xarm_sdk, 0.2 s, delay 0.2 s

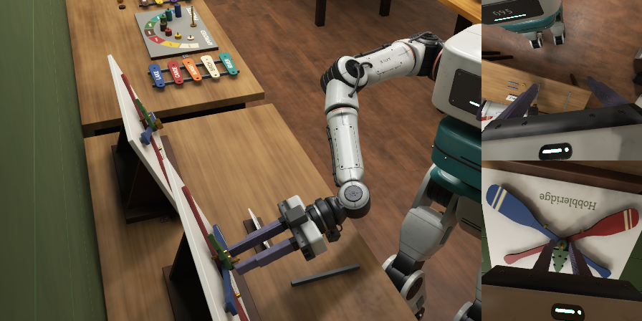R 772 -163 179, 85 -41 -34, 43 90 0, 38. L 350 130 434, 0 0 -100, 0 100 0, 128. Base. Camera 1249 396 997, -52 -59 -61, -74 68 -3
right.set_servo_cartesian([771.6, -162.8, 179.1, -179.8, 70.0, 154.5])
right.set_gripper_position(253)
left.set_servo_cartesian([349.8, 130.0, 433.6, -179.9, 0.0, -179.9])
left.set_gripper_position(850)
base.move(0.0, 0.0, 0.0)

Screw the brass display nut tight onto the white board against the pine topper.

right.set_servo_cartesian([712.4, -143.8, 195.1, -175.4, 63.8, 159.6])
right.set_gripper_position(306)
left.set_servo_cartesian([349.7, 130.0, 433.7, -180.0, 0.0, -179.9])
